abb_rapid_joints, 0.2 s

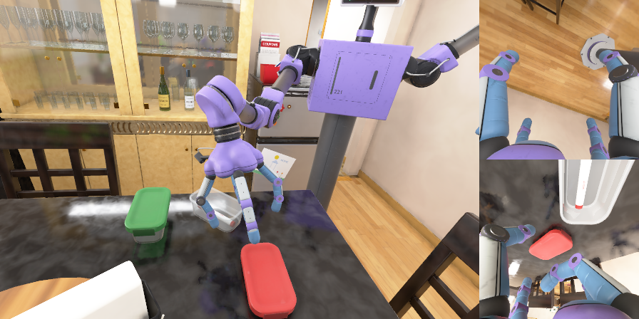R joints 58 15 54 75 -128 -69, 796 -334 115, 22 33 -92, -39 89 23, 129, tips 0 -74 179, -27 0 127, 0 74 179, -109 0 179. L joints -1 139 117 -69 82 -95, 444 405 292, 0 0 -100, 0 -100 0, 195, tips 0 110 179, 110 0 179, 0 -110 179, -110 0 179. Camera 1229 -282 494, -87 -15 -48, -21 98 7
T_ROB_R: MoveAbsJ [58.4,14.9,53.8,75.3,-127.5,-68.8], vmax, fine, tool0;
T_ROB_R: g_MoveTo 129.3;
T_ROB_R: Set_thumb [0.0,-74.5,179.0];
T_ROB_R: Set_index [-27.3,0.0,127.2];
T_ROB_R: Set_middle [-0.2,74.4,179.1];
T_ROB_R: Set_ring [-108.7,-0.3,179.1];
T_ROB_L: MoveAbsJ [-0.7,138.6,116.9,-68.7,82.4,-95.0], vmax, fine, tool0;
T_ROB_L: g_MoveTo 195.4;
T_ROB_L: Set_thumb [0.0,109.8,178.8];
T_ROB_L: Set_index [109.9,0.0,178.8];
T_ROB_L: Set_middle [0.0,-109.9,178.8];
T_ROB_L: Set_ring [-109.9,0.0,178.8];

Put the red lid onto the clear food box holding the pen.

T_ROB_R: MoveAbsJ [58.2,9.5,51.3,58.8,-113.9,-76.1], vmax, fine, tool0;
T_ROB_R: g_MoveTo 129.8;
T_ROB_R: Set_thumb [0.0,-74.7,179.0];
T_ROB_R: Set_index [-27.3,0.0,121.2];
T_ROB_R: Set_middle [-0.2,74.9,179.1];
T_ROB_R: Set_ring [-110.0,-0.3,178.6];
T_ROB_L: MoveAbsJ [-0.6,138.4,117.0,-68.8,82.5,-95.0], vmax, fine, tool0;
